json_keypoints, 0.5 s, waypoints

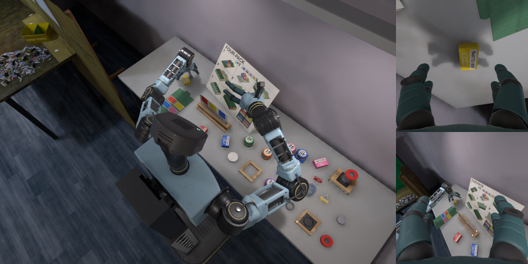R 435 60 461, 46 83 -33, 78 -55 -30, 112, tips 19 -66 131, 19 66 131, -19 66 131, -19 -66 131. L 540 581 69, 13 30 -95, -91 42 1, 112, tips 19 66 131, 19 -66 131, -19 -66 131, -19 66 131. Base. Camera -64 -312 1233, 28 40 -87, 73 -68 -8
{"right": {"points": [380.2, -38.8, 501.4, 383.6, 96.5, 481.0, 486.3, 24.0, 441.9], "thumb": [18.6, -65.9, 131.2], "index": [18.6, 65.7, 131.2], "middle": [-18.6, 65.7, 131.2], "ring": [-18.6, -65.7, 131.2]}, "left": {"points": [524.8, 545.4, 182.6, 480.6, 608.4, 69.4, 600.3, 553.6, 68.7], "thumb": [18.6, 66.1, 131.1], "index": [18.6, -66.1, 131.2], "middle": [-18.6, -66.0, 131.1], "ring": [-18.6, 66.1, 131.0]}, "base": [0.0, 0.0, 0.000]}

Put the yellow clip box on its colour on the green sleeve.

{"right": {"points": [492.3, -94.8, 474.4, 542.0, 29.4, 445.1, 602.9, -76.5, 395.9]}, "left": {"points": [519.2, 550.3, 186.1, 469.3, 602.6, 69.9, 592.1, 555.2, 70.3], "thumb": [18.6, 66.1, 131.0], "index": [18.6, -65.8, 130.8], "middle": [-18.6, -66.2, 131.0], "ring": [-18.6, 66.2, 131.0]}, "base": [0.1, 0.0, 0.000]}
